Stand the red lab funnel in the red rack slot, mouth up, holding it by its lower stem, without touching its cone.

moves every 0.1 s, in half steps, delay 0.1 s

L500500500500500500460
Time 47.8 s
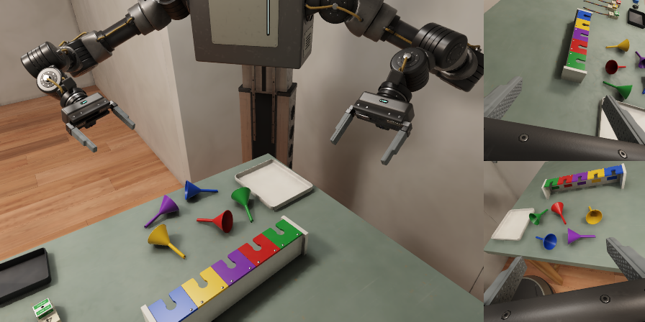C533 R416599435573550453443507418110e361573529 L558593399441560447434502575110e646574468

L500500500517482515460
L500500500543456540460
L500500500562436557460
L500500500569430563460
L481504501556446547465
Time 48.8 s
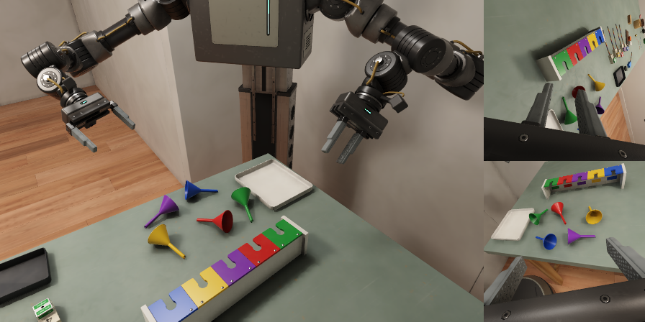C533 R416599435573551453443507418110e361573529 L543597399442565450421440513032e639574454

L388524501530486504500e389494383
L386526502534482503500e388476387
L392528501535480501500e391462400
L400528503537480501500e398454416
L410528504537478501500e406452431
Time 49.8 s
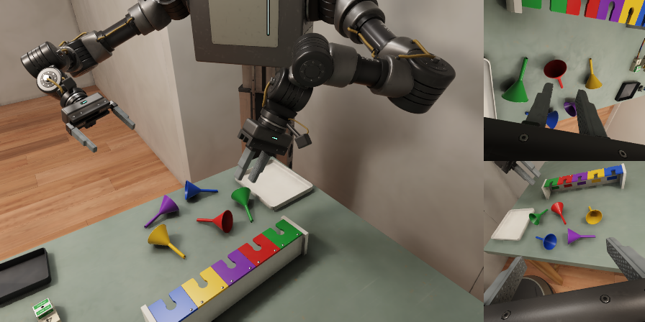C533 R416599435573550453443507418110e361573529 L496610400455586476429449452032e589561413

L442526502533474494500e423460478
L448528503531474493500e426460483
L451528504531474493500e427462488
L454530503531474491500e428470492
L456530501530472489500
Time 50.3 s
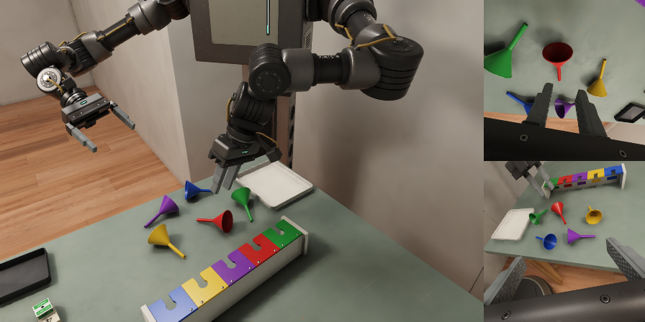C533 R416599435573550453443507418110e361573529 L482617401463593492441470425032e569551408

L462534505528472488500
L466536506528472488500e430502507
L474538506526474488500e434498508
L479534503521476489500e442496508
L489524503512486493500e467502506
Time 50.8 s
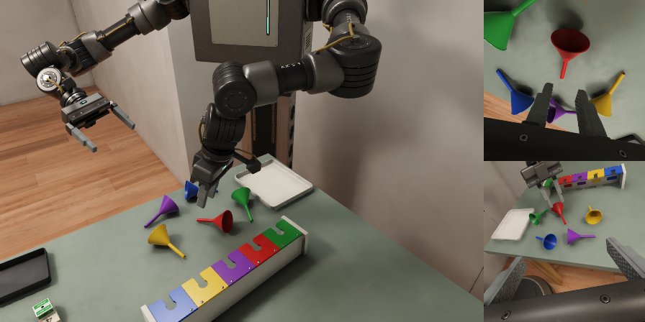C533 R416599435573550453443507418110e361573529 L473626402473596508458496409032e551550409

Le487504503
L502500500
hold
L502500500500500500500
hold
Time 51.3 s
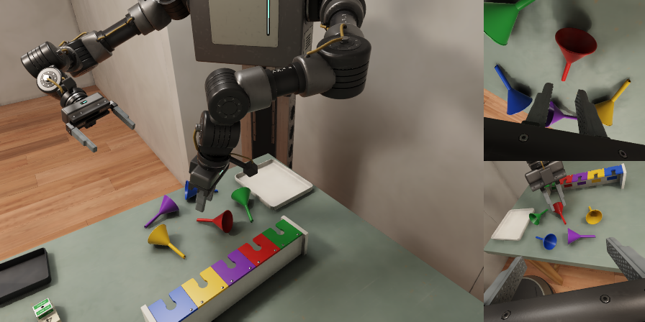C533 R416599435573550453443507418110e361573529 L473628402475596510462500407032e547550410

L498506500
L493526502
L490546506
L488556505
L486552505
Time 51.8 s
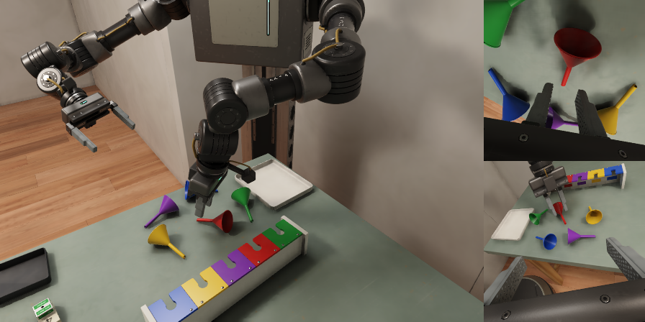C533 R416599435573550453443507418110e361573529 L471634403475596510462500407032e545553411

L488542505
L491530504
L496518501500500500500
L498510500
L500504500
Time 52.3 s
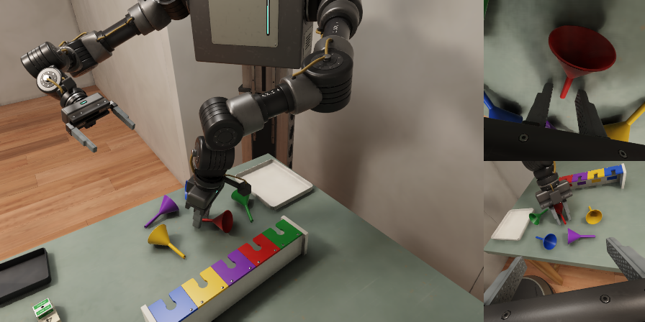C533 R416599435573550453443507418110e361573529 L469643403475596510462500407032e542559413

hold
hold
L500500500500500500468
hold
hold
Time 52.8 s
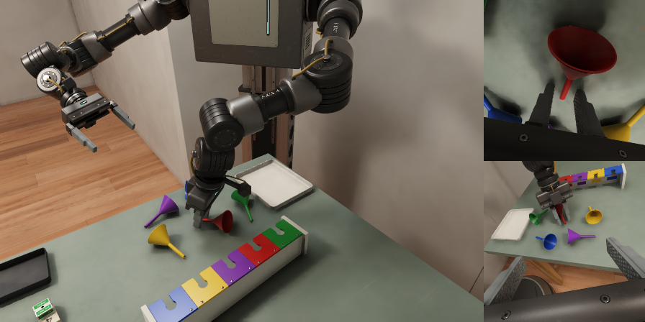C533 R416599435573550453443507418110e361573529 L469643403475596510462500407021e542559414

hold
hold
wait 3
L502484499498502500500
L505468495492504498500
L512460486481510493500
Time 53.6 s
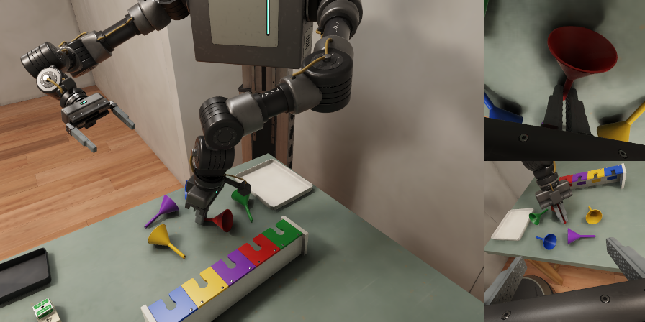C533 R416599435573550453443507418110e361573529 L469642403476596510461499408006e542559413

L518464484471516491500
L521470481466520487500
L522476479467520485500
L522480477467520483500
L522482477467520483500e484464498
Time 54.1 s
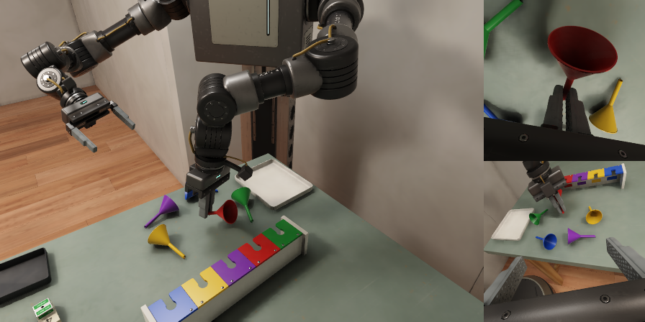C533 R416599435573550453443507418110e361573529 L473634399484598488448482417006e543551411

L525486475468520481500e475452500
L525488475468520479500e475456502
L525490475469520478500e467462506
L525492475469520476500e463466509
L525492473471518476500e462472511
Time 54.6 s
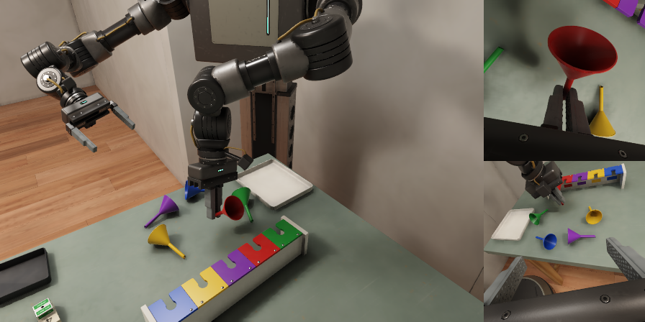C533 R416599435573550453443507418110e361573529 L480631392496593463430471435006e537542411

L527494474471516476500e464482511
L527496476471516474500e459488514
L527496474472516472500e449482520
L525498473472516470500e447492524
L525500473472516470500
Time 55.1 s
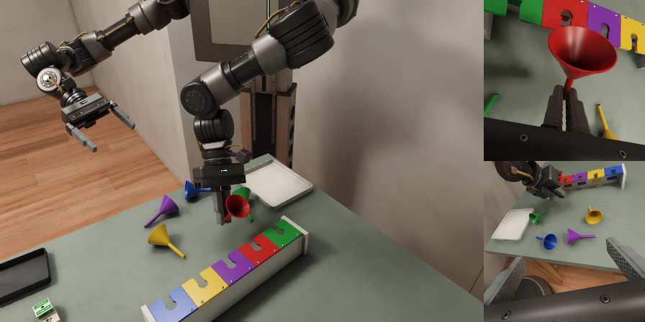C533 R416599435573550453443507418110e361573529 L487629385509579439414475455006e525536416

L525502473475514469500
L525500473475512469500
L525506473475512467500
L525508475475510467500
L525512475477508469500
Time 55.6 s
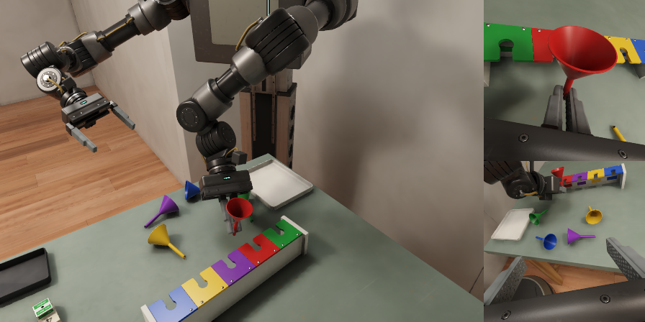C533 R416599435573550453443507418110e361573529 L492630379520562424406490468006e517541421

L520514478482506475500
L514510487489504485500
L505502495496502493500
hold
hold
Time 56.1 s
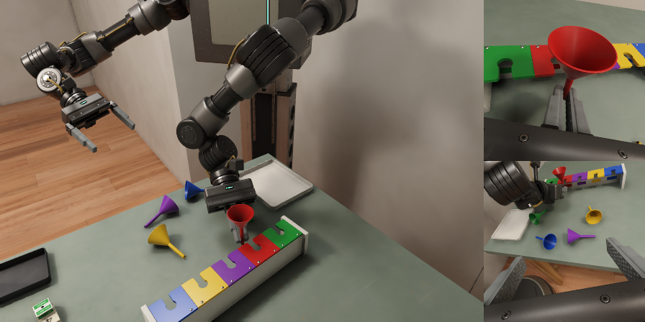C533 R416599435573550453443507418110e361573529 L496632375525550417404501472006e511549426

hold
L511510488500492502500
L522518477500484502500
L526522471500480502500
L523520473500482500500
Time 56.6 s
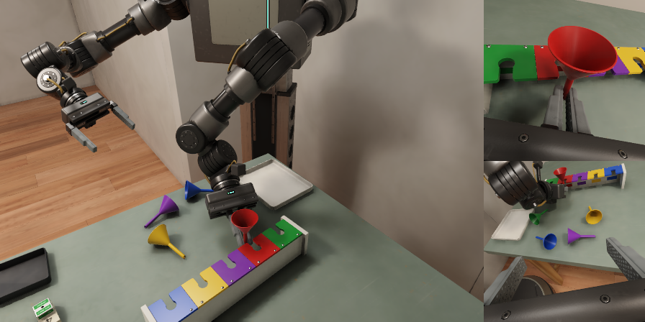C533 R416599435573550453443507418110e361573529 L498635372530550419406500465006e512551426

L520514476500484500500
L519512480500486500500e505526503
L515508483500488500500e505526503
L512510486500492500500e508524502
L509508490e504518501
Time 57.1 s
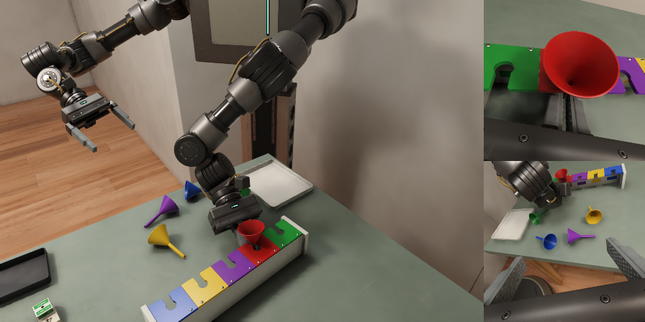C533 R416599435573550453443507418110e361573529 L503638367541550423411501454006e512558427

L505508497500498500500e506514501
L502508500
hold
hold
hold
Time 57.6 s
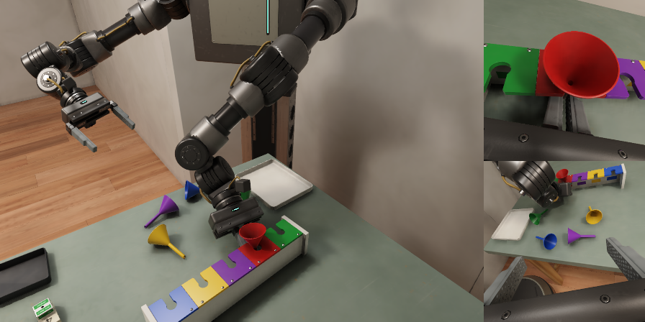C533 R416599435573550453443507418110e361573529 L503639366542549424412501452006e513561428

L501504502505496503500
L499500504509490506500
L498500508516484510500
L496498507519480513500
L498498508519480515500
L499500506515482512500
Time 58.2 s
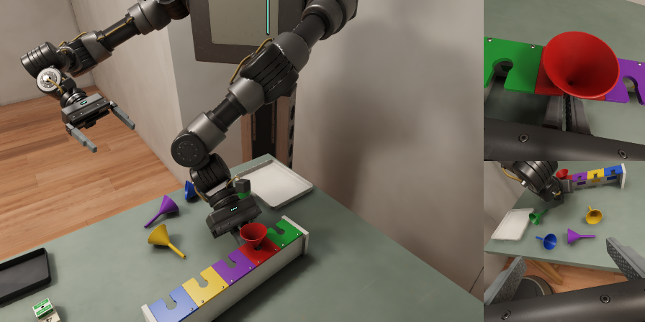C533 R416599435573550453443507418110e361573529 L503639367546560435418500442006e513558427

L499500504510490509500
L498500501505496503500
hold
hold
hold
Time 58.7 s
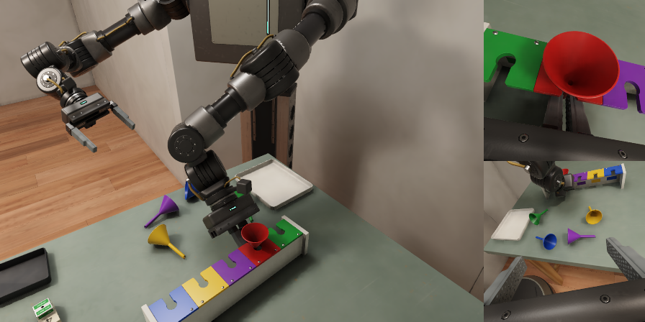C533 R416599435573550453443507418110e361573529 L503639368547566442422500437006e513557426

L505500497
L508502492
L508502492499502498500
L506504493
L500504498500500500500
L500504500
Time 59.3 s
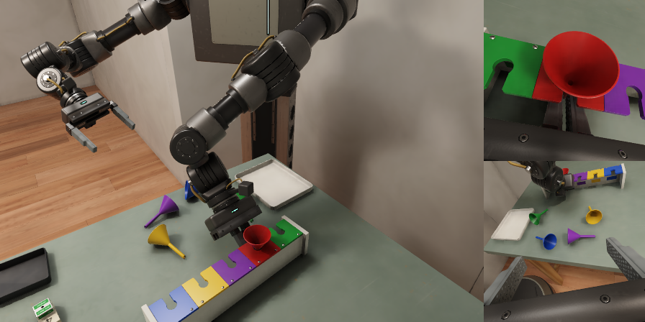C533 R416599435573550453443507418110e361573529 L504639366547565441422501438006e514557426

hold
hold
hold
L500500500500500500516
hold
L500500500
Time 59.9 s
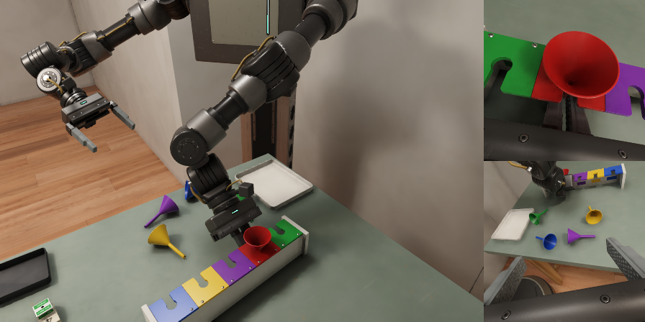C533 R416599435573550453443507418110e361573529 L504640366547566441422501437007e514558426

hold
L497496503
L493488511
L485476519500502500500
L476466529501506502500e494456490
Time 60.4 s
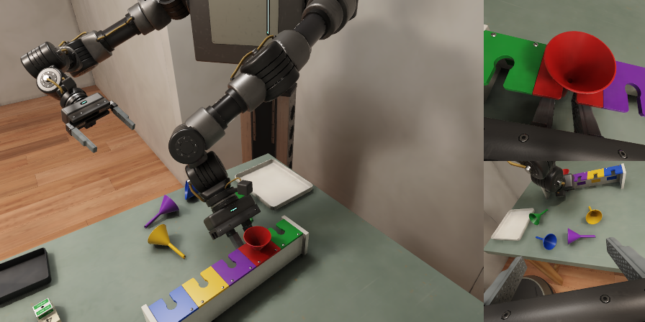C533 R416599435573550453443507418110e361573529 L503638367547566441422500438022e514557426

L468454537505510505500e495430486
L466440545511514507500e501408482
L466424545513518507500e507396481
Re500502498 L467414541513520507500e509382488
L473412534513518507500e507380498
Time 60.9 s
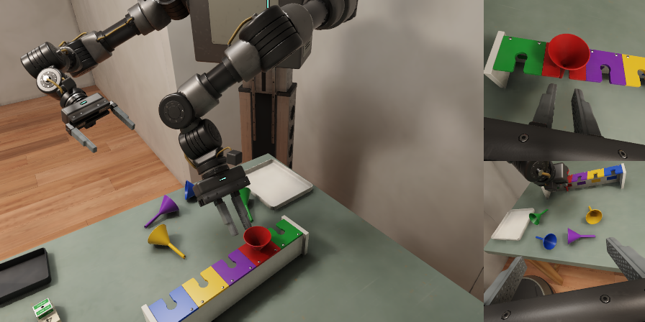C533 R416599435573550453443507418110e361573529 L495624377537571441415500447022e514539423

L479420528513514505500e510396502
L487442517510510502500e512432501
L494470507
hold
hold
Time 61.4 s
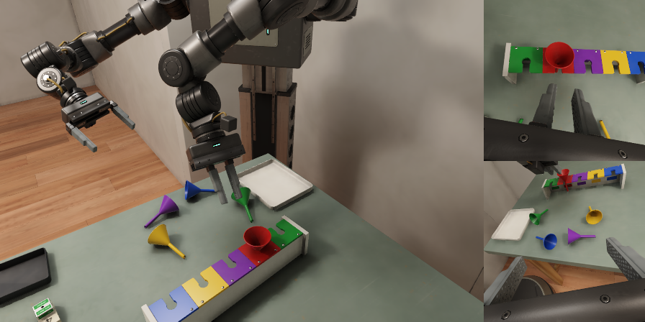C533 R416599435573550453443507418110e361573529 L491610382529576443410501456022e516519422

hold
hold
hold
hold
hold
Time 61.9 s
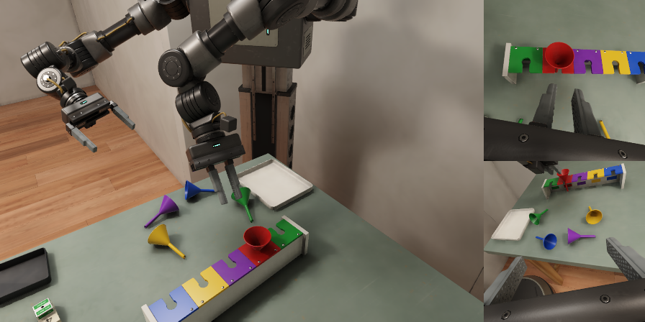C533 R416599435573550453443507418110e361573529 L491610382529577443411501455022e516519422

hold
hold
hold
hold
hold
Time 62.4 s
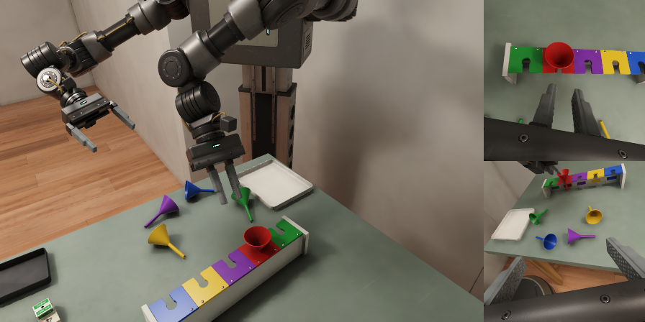C533 R416599435573550453443507418110e361573529 L491610382529577443411501455022e516519422

done
